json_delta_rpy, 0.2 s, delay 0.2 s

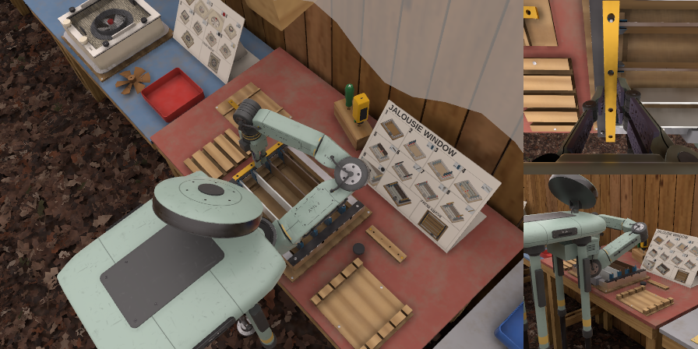R 447 281 115, 0 0 -100, 1 -100 0, 17. Base. Camera 0 -564 1520, 25 47 -85, 77 -63 -12

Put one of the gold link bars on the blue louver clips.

{"arm": {"position": {"x": -0.7, "y": -0.5, "z": -3.1}, "rotation": {"roll": 0.0, "pitch": 0.0, "yaw": -0.5}, "grip": 0.07}}
